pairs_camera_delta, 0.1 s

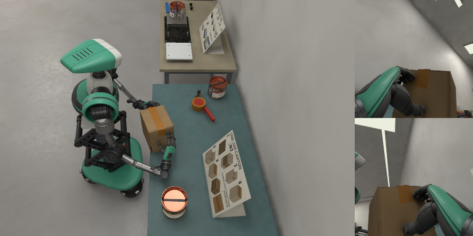R -87 130 1570, -35 -73 59, 63 -65 -43, 73, tips 15 2 124, 21 91 126, 4 91 124, -12 92 122, -27 91 109. L -170 -35 1698, 35 72 -60, -63 66 42, 73, tips 15 -3 124, 21 -90 125, 4 -91 125, -12 -92 122, -28 -93 108. Base. Camera 2209, 4 -64 -77

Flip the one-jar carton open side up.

R: position x=-1 y=-11 z=-5 rotation rx=-0.5 ry=-1.2 rz=+0.4 grip=-1 thumb thumb_x=+0 thumb_y=+1 thumb_z=+0 index index_x=+0 index_y=+0 index_z=+0 middle middle_x=+1 middle_y=+0 middle_z=+2 ring ring_x=+0 ring_y=-1 ring_z=+0 little little_x=+0 little_y=+1 little_z=+0 | L: position x=+3 y=-5 z=-11 rotation rx=-0.4 ry=-1.2 rz=+1.0 grip=+1 thumb thumb_x=+0 thumb_y=+0 thumb_z=+0 index index_x=+0 index_y=-1 index_z=+0 middle middle_x=+0 middle_y=+0 middle_z=+0 ring ring_x=+0 ring_y=+0 ring_z=+0 little little_x=+0 little_y=+0 little_z=+0 | base forward=+0 left=+0 turn_left=+0.0
